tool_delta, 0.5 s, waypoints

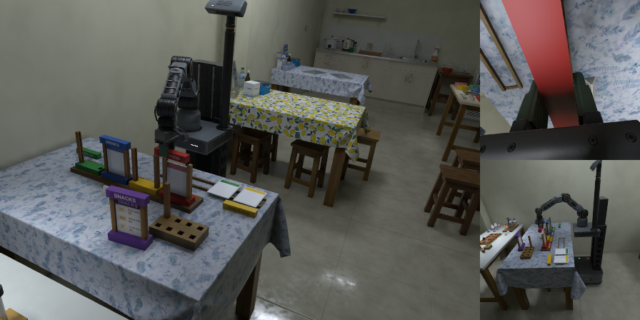R -254 589 1290, 0 100 0, -42 0 -91, 32. Base. Camera 839, 3 42 91, 100 -8 0

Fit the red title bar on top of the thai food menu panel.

R510476516500501500468 B500500500
